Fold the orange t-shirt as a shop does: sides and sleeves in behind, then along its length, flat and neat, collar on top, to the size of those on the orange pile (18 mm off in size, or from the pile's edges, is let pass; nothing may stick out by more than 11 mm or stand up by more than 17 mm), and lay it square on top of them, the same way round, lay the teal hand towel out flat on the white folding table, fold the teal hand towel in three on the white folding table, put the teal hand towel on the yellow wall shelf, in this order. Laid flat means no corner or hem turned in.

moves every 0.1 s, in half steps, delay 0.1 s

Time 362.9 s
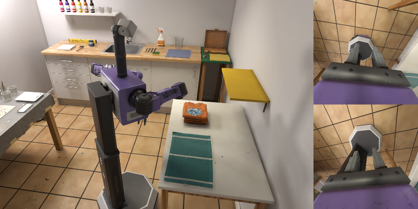C532 R473760593491600501598509484039e539663554 L461741660500600500599500483039e378674664

L502500499 B500500528
B500500516
R501500497500502500500 L504500499 B503500505
B512500499
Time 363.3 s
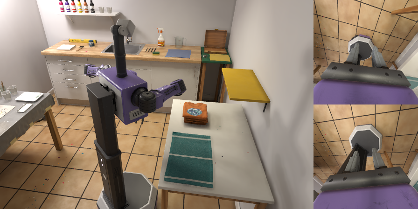C532 R468760596491600500599509493039e538663563 L451742661500600500600500492039e368674658

B526500498
B540500499
R508502506 B552500500
B560500500
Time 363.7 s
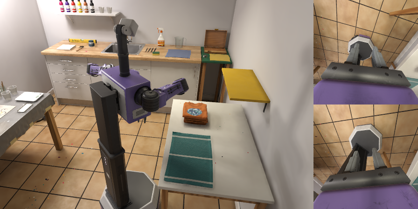C532 R475760600492600501599508492039e545663568 L458741666500600500600500492039e376673664

B565500500
B566500499
B564500499
B559500500
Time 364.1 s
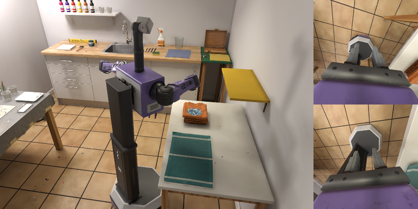C532 R497760616491600501599509492039e566663583 L479742682500600500600500492039e397673679

B551500500
B540500500
B526500500
B512500500
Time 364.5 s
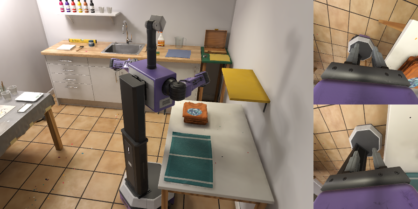C532 R515760629491600500599509492039e584663596 L497742695499600499600501492039e414673692

hold
hold
hold
hold
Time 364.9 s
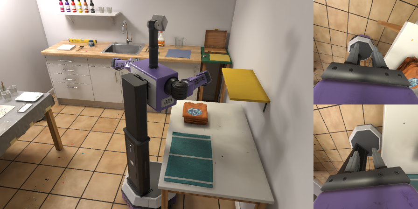C532 R516760630491600501599509492039e586663598 L499741696500600500600500492039e417673694

hold
B500500499
B500500495
B500500488
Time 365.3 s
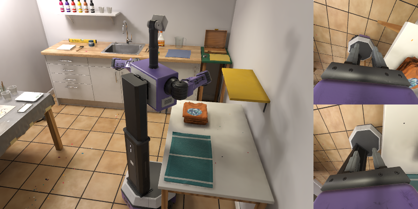C532 R517760631491600500599509492039e586663598 L499742696500600500600500492039e417673694

B500500480
B500500473
B500500467
L502500499 B500500460
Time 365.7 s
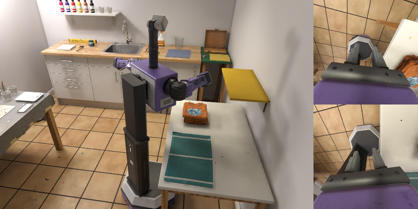C532 R519760629491600501599509487039e587663593 L505742695500600500599500487039e422673697

B500500454
B500500448
B500500443
B500500437
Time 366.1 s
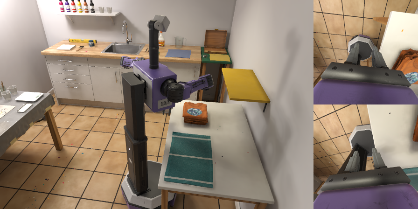C532 R524760625492600502596509474039e587663580 L519742692500600500597500474039e437673705

R501500497 L501498497 B500500432
L501498497 B500500428
B500500424
B500500420
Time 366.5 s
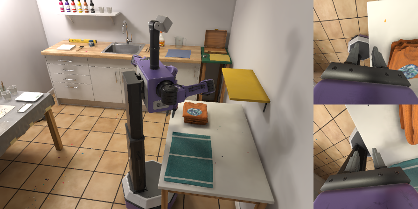C532 R532760617492600504590509457039e585663561 L539742684500600500590500457039e462673712

B500500417
B500500414
B500500412
B500500411
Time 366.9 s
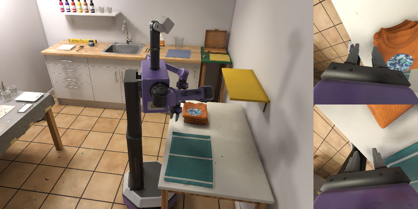C532 R539760606493600505577509437039e578663539 L562742669499600500578500437039e493673715

B500500410
B500500410
B500500410
L499500498 B500500410
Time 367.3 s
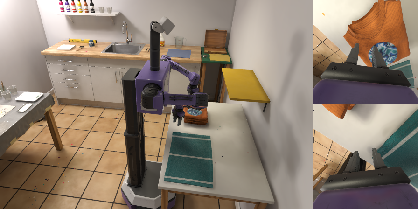C532 R543760592495600507559509419039e564663518 L582742648499600500559500419039e526673709

B500500411
B500500413
L500500500 B500500416
B500500419
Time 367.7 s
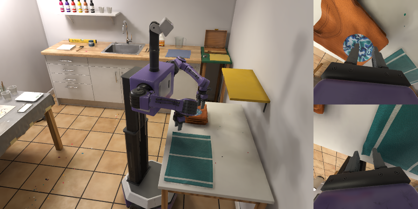C532 R544760578497600508537509407039e545663501 L595742622499600500537500407039e557673695

B500500423
B500500427
B500500431
B500500435
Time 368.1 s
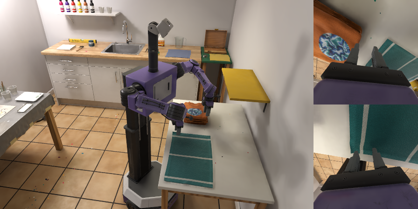C532 R542760565498600509515509402039e526663490 L601742597500600500515500401039e581673677

B500500440
B500500446
B500500453
L499500503 B500500459
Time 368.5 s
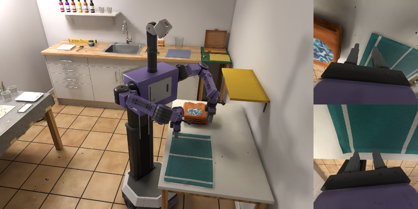C532 R538760556500600509498509400039e509663485 L602742577500600500498500400039e596673660

R501500502 B500500465
B500500471
B500500478
B500500485
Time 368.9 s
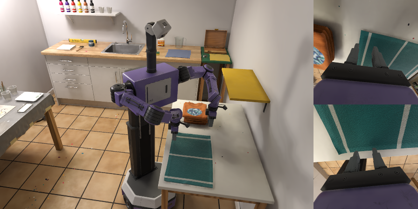C532 R535760551501600509487509401039e499663483 L601742566500600500488500401039e603673648

L501500502 B500500493
hold
hold
hold
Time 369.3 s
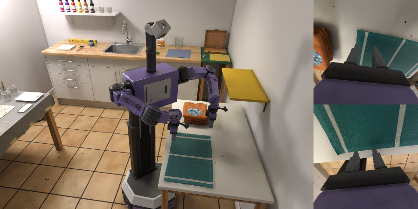C532 R534760550501600509485509402039e496663483 L601742563500600500485500401039e604673645

hold
hold
L497500499
L491506492498500501500
L482516483497502503500
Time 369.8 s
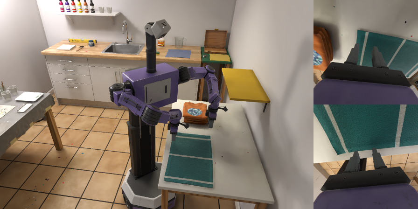C532 R534760550501600509485509402039e497663483 L601742563500600500485500401039e604673645

L471528474496504506500
L463538470496506506500
L459548471496504506500
L462556481496504506500e554424420
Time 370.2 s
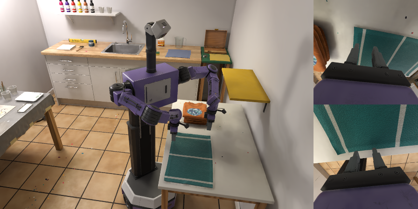C532 R534760550501600509485509402039e497663483 L597745560497600499483498401039e609669641

Re502498499 L473560496e546412414
L490558514e535404413
L512552530497498499500e523398415
L530540541499496496500e511396417
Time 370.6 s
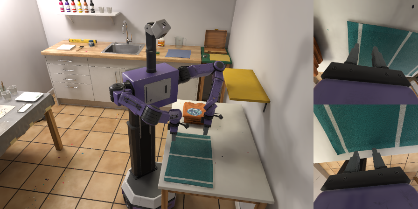C532 R534760550501600509485509402039e497663483 L592755558495600497481496402039e617655627

L544530547500494494500e502406428
L550516545500494494500e494416437
L546508538e491434452
L534502527501498496500e492454469
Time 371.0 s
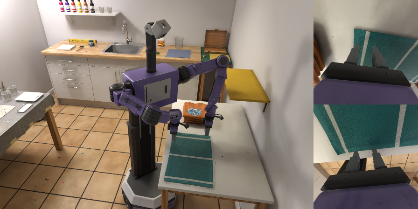C532 R534760550501600509485509402039e497663483 L597761564498600497484496401039e618640615

L519500515e495476485
Le498490494
hold
hold
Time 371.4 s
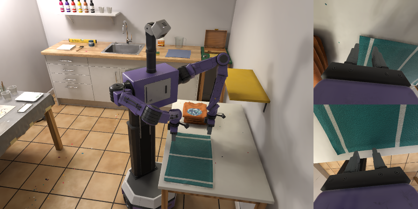C532 R534760550501600509485509402039e497663483 L602761568500600497485497401039e617634611

hold
Re481540487
Re461578477
Re446608475
Re438620484
